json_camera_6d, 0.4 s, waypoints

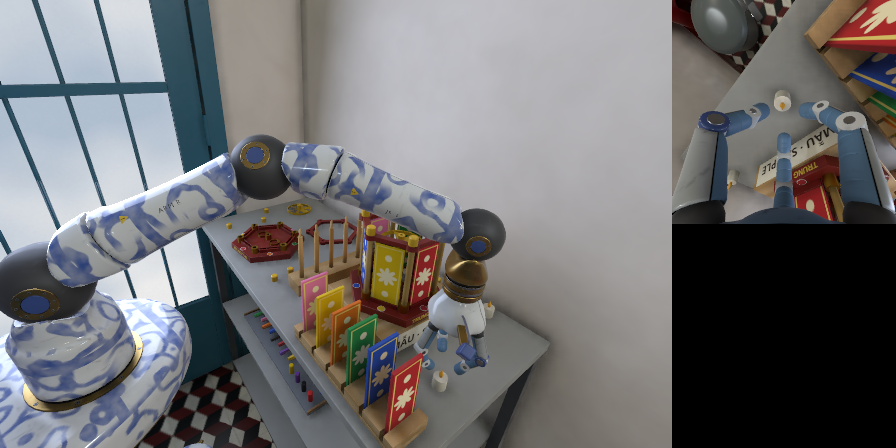R 192 238 574, -3 89 46, -75 -32 57, 39, tips 0 -27 146, 24 14 146, -24 14 146. Base. Camera 542, 2 -89 -46
{"arm": {"position": [0.192, 0.238, 0.574], "rotation": [-0.656, 0.332, -0.678, -0.755, -0.321, 0.572], "gripper": 0.039, "thumb": [0.000, -0.027, 0.146], "index": [0.024, 0.014, 0.146], "middle": [-0.024, 0.014, 0.146]}, "base": [0.000, 0.000, 0.000]}

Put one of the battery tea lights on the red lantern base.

{"arm": {"position": [0.192, 0.273, 0.589], "rotation": [-0.655, 0.334, -0.678, -0.755, -0.318, 0.573], "gripper": 0.040, "thumb": [0.000, -0.028, 0.146], "index": [0.024, 0.014, 0.146], "middle": [-0.024, 0.014, 0.146]}, "base": [0.000, 0.000, 0.000]}
